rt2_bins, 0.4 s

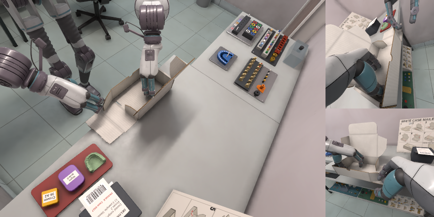R 585 -253 897, 7 57 -82, 100 -2 7, 30, tips 21 33 153, 29 83 155, 5 83 155. L 688 -49 874, 19 10 -98, -57 82 -3, 69, tips 21 -14 153, 30 -103 155, 6 -102 154. Base. Camera 926 -480 1498, -18 50 -85, 80 58 18

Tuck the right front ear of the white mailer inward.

0 139 133 128 128 128 124 191 128 128 128 128 128 128 128 128 128 128 128 128 128 128 128 114 128 128 128 128 129 128 128 128 128 128 128 128
